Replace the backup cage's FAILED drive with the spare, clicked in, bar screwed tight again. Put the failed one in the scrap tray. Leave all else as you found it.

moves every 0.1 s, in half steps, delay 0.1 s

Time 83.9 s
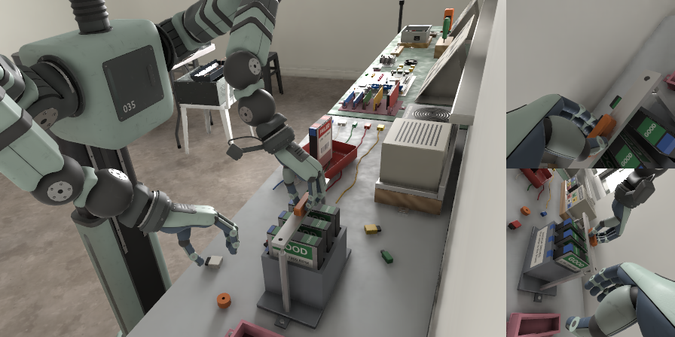C530 R471610372527595487590480539043t513511604i518567605m504568605r489567602e406509351 L511609403500600497416501554010t512472605i518449605m503450605r490451603e498520471

hold
Lt500492498
Li499505498
hold
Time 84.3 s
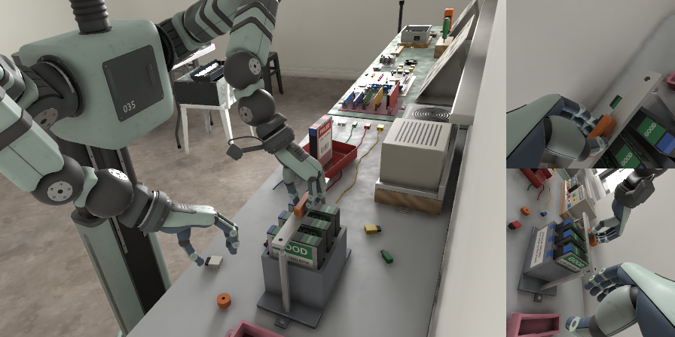C530 R471610372527595487590480539043t513511604i518567605m504568605r489567602e406509351 L511609403500600497416501554010t512473605i518449606m503450605r490451602e498520471

L498498504t500493498i499504499m500501499
hold
L500498504t500492498i500504499
Li500505498m501502499
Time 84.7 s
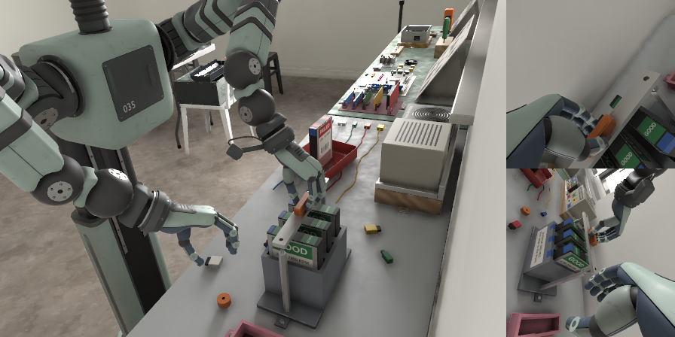C530 R471610372527595487590480539043t513511604i518567605m504568605r489567602e406509351 L511609403500600497416501554011t512473605i517449606m503449605r490451602e498520471

hold
hold
L498498502498502500500t500491497
L498500502t501489496i500506498m500503499
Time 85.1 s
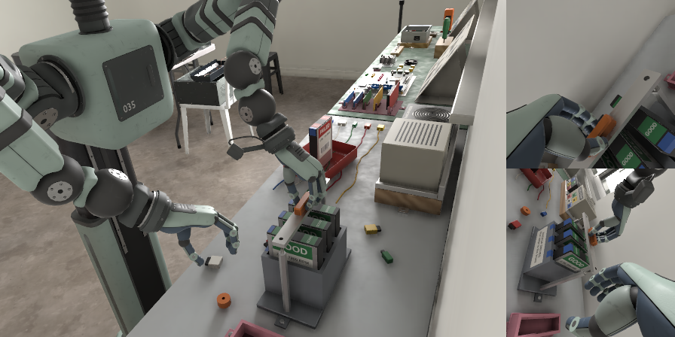C530 R471610372527595487590480539043t513511604i518567605m504568605r489567602e406509351 L511609403500600497416501554011t512473605i517449605m504449605r490451602e498520471

L500504504500502500500
L498504504500500500500t501488496i500507498r500502499
L498502502500496502500t501486495i500509497m500504499
L498500502500496502500t501484495
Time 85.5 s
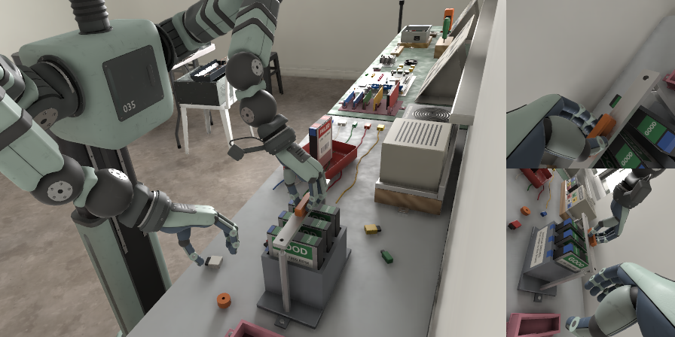C530 R471610372527595487590480539043t513511604i518567605m504568605r489567602e406509351 L511610403499600497416501554010t513472604i518449605m504450605r490451602e499521471

L498500502500496500500i499510497
Li499509497m500504498
L498502504500502500500t501486495
L498504504500504500500t501488496i500507498
